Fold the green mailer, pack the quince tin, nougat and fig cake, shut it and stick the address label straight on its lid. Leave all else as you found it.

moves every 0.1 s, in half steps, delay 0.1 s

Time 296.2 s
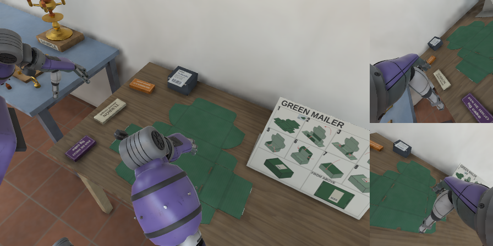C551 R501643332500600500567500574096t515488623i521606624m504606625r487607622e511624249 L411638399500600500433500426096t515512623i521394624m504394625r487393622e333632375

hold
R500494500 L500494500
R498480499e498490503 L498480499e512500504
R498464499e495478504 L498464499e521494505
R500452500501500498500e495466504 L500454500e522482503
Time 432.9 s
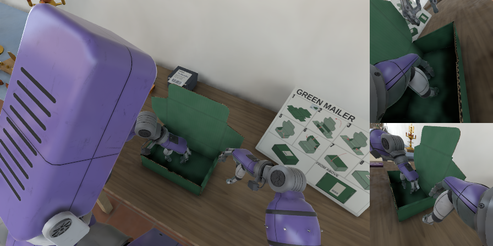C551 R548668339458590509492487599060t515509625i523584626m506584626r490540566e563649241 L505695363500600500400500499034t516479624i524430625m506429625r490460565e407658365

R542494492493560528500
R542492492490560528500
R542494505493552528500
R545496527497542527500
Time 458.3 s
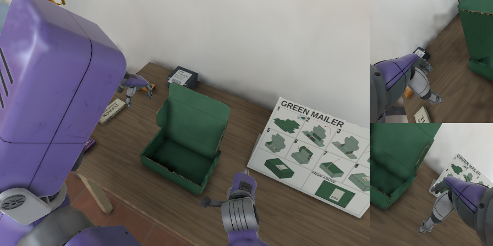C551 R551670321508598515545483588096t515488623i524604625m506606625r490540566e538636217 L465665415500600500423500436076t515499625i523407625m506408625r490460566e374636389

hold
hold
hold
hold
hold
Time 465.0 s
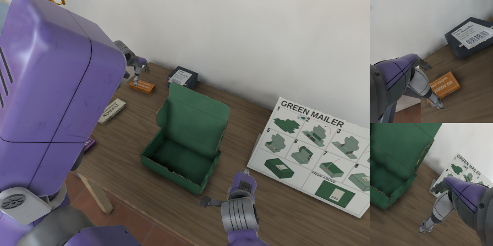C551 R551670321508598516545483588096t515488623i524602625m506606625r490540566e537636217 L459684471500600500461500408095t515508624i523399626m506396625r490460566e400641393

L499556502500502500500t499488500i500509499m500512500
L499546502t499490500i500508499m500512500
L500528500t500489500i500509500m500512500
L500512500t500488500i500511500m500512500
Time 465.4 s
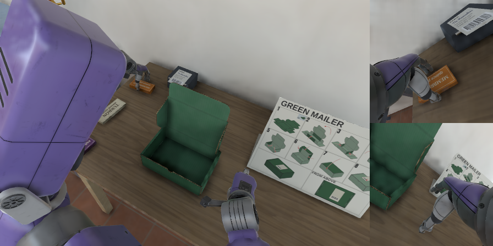C551 R551670321508598515545483588096t515488623i524602625m506606625r490540566e537636217 L459694471500600500460500408066t515493625i524411625m506412625r490460566e401644392

Lt500490500i500511500m500512500
Lt500505500i500511500m500504500
Lt500494499i500501500m500503499
Lt502477496i499506499m500509497r500500497
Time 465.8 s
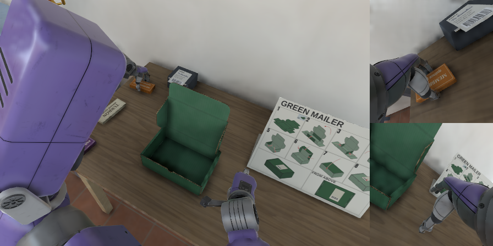C551 R551670321508598516545483588096t515488623i524603625m506606625r490540566e537636217 L459695471500600500460500408055t515491625i524421626m506420626r490460566e401644391

Lt503460490i498511498m500514496
Lt503460489i498516497m500517495r500500497
Lt503460488i498520496m499521494r500500497
hold
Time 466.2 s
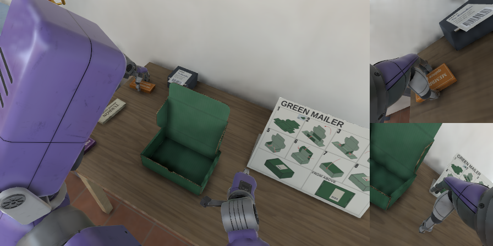C551 R551670321508598516545483588096t515488623i524603625m506606625r490540566e537636217 L459695471500600500460500408052t515486624i523419625m506419625r490460563e401644391

Lr500500497
Lr500499497
hold
Lr500499497
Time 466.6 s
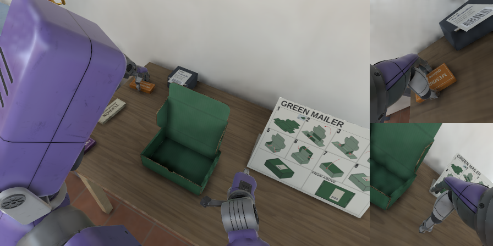C551 R551670321508598515545483588096t515488623i524603625m506606625r490540566e537636217 L459695471500600500460500408051t515486624i523419625m505419625r490459559e401644391

hold
hold
Lr500499499
hold
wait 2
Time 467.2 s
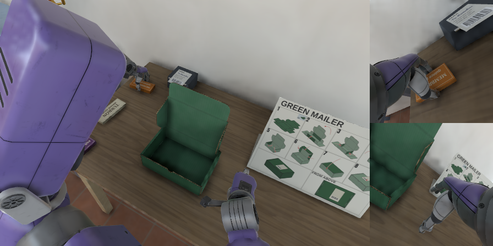C551 R551670321508598515545483588096t515488623i524603625m506606625r490540566e537636217 L459695471500600500460500408051t515486624i523419625m505419625r490457556e401644391

hold
L500488500e495490504
L500474500
L500444500
L501418498
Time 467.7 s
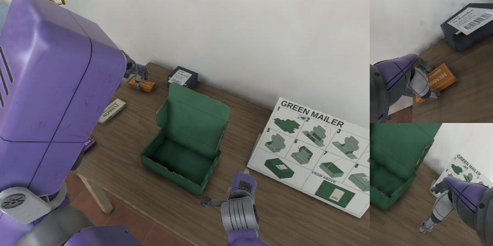C551 R551670321508598515545483588096t515488623i524603625m506606625r490540566e537636217 L459689471500600500460500408051t515486624i523419625m505419625r490457556e400641392

L504396491t502461488
L510382480
L512378469
L518380458500502500500e495456511
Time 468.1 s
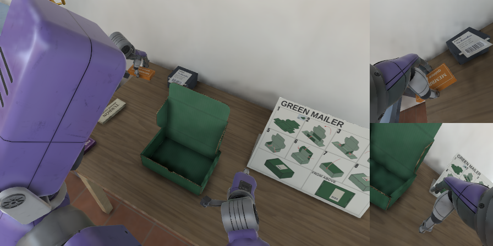C551 R551670321508598515545483588096t515488623i524603625m506606625r490540566e537636217 L461665467500600501460500408051t515486624i523419625m505419625r490457556e398634395

L521380451e500454510
L521382451497502500500e511454508
L522382449497504500500e520454507
L522382449e525448506
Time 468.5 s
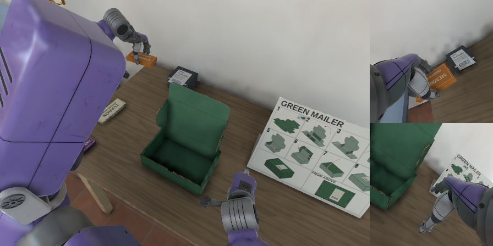C551 R551670321508599515545483588096t515488623i524604625m506606625r490540566e537636217 L465639456500600500458500409051t515486624i523419625m505419625r490457556e399624397

L522382449500502500500
L523386448
L528394441499502502500
L531414433499504502500
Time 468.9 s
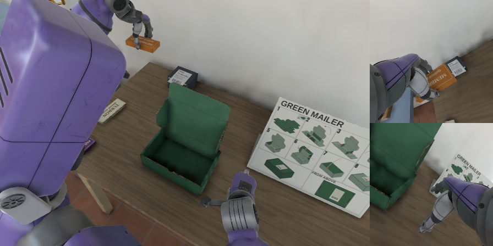C551 R551670321508598515545483588096t515488623i524604625m506606625r490540566e538636217 L470614445500600500457500410051t515486624i523419625m505419625r490457556e406612397

L536444415e521470495
L542470397500502500500e502468497
Re500498500 L546488388500502500500e498460496
L549496385498504499500e500452493
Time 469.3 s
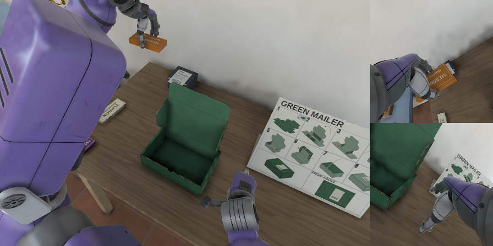C551 R550670321508598515545483588096t515488623i524604625m506606625r490540566e538636217 L479606423500600501455501411051t514486624i523419625m505419625r490457556e409604396

L551500381e508444489
L550500383497502500500e516440484
L551498381e524430478
L551500381498502499500e530430472
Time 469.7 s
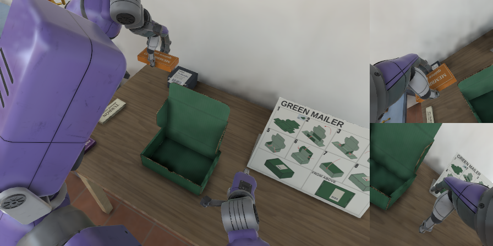C551 R551670321508598515545483588096t515488623i524604625m506606625r490540566e538636217 L490606397500600501454500411051t514486624i523419625m505419625r490457556e412591392

L549500380498504499500e548442468
L550498383e557446462
L547502386499502502500e562454458
L545508389e568468457
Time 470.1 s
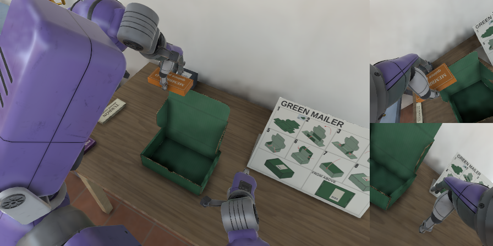C551 R551670321508598515545483588096t515488623i524604625m506606625r490540566e538636217 L500607371500600501452500412051t514486624i523419625m505419625r490457556e424579384

L538530414498502499500
L526558440
L513592468500502500500
L505614489
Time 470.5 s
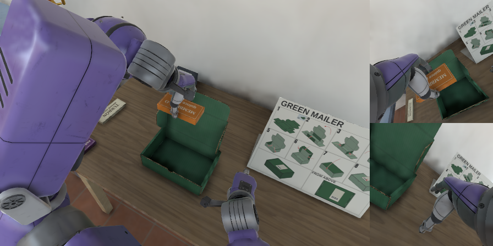C551 R551670321508598515545483588096t515488623i524604625m506606625r490540566e538636217 L506619356500600501451501413051t514486624i523419625m505419625r490457556e435582381

L501624498e509556521
L500626500e508558520
L500626500e510560517
L500624500e513566512
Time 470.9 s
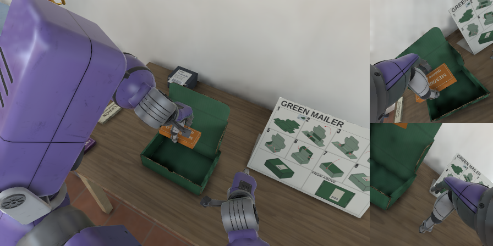C551 R551670321508598516545483588096t515488623i524604625m506606625r490540566e538636217 L506647356500600501451500413051t514486624i523419625m505419625r490457556e438595384

L500618503e513564509
L503612507e512562504
L505600511e508556503
L506590512
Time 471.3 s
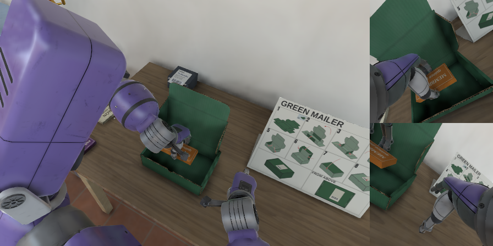C551 R551670321508598515545483588096t515488623i524604625m506606625r490540566e538636217 L507672358500600500451500413051t514486624i523419625m505419625r490457556e440609386

L506580512
L504568508
L502560504
L500550503
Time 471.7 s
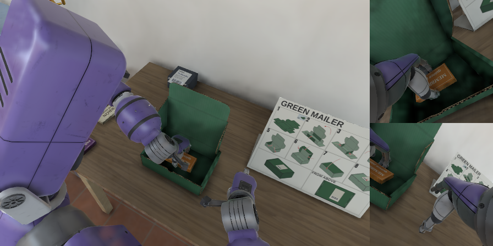C551 R551670321508598515545483588096t515488623i524604625m506606625r490540566e538636217 L508689359499600500451500413051t514486624i523419625m505419625r490457556e441619385

L502534501
L498522499
L500508500
L500502500
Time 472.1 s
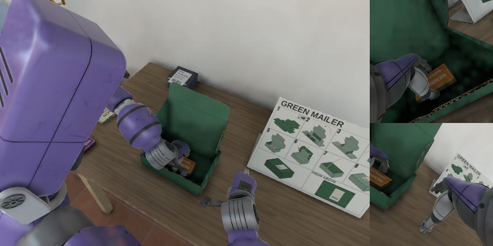C551 R551670321508598516545483588096t515488623i524604625m506606625r490540566e538636217 L508694359500600500451500413051t514486624i523419625m505419625r490457556e441623385

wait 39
L500502500t501472494i500514499m500515497
Lt500492499i500504500m500505499
Lt500501500i500499500m500499500
Lt500501500i499499500m500499500
Lt500501500i500498500m500498500
Lt500501500i500498500m500498500
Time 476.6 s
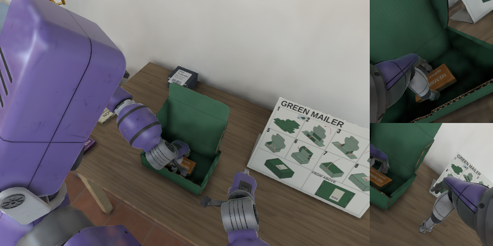C551 R551670321508598516545483588096t515488623i524604625m506606625r490540566e538636217 L508694359500600501451500413057t514489624i523417625m506417625r490457556e441623385

Lt500507500i500494500m500494500r500501502
Lt501512500i500489500m500489500r500501505
Lt501514500i500487500m500485500r500501505
Lt501515500i500488500m501483500r500501506
Lt500512499i500492500m501487500r500501505
